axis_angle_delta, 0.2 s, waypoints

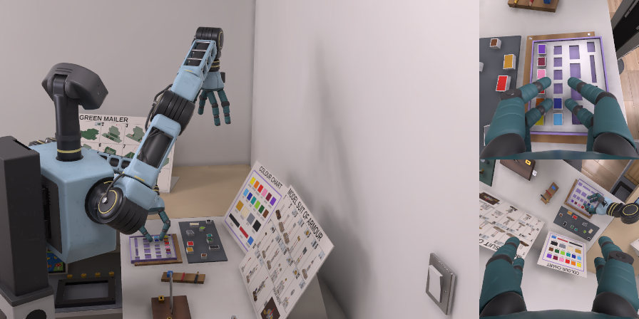R 472 -32 463, 0 0 -100, 0 100 0, 112, tips 19 -66 131, 19 66 131, -19 66 131, -19 -66 131. L 396 146 34, -22 -54 -81, -87 48 -9, 23, tips 19 20 131, 19 -19 131, -19 -17 129, -19 17 129. Base. Camera -627 -1516 931, 60 73 -31, 78 -63 2

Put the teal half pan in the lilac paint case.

right position: 0.0 0.0 0.0; rotation: 0.22 -0.97 -0.04 0.1; thumb: 0.0 0.0 0.0; index: 0.0 0.0 0.0; middle: 0.0 0.0 0.0; ring: 0.0 0.0 0.0
left position: 0.2 -0.1 1.3; rotation: 0.66 -0.75 0.00 0.2; gripper: 2.4; thumb: 0.0 0.0 0.0; index: 0.0 0.0 0.0; middle: 0.0 -0.2 0.1; ring: 0.0 0.2 0.1
base: 0.0 0.0 0.0
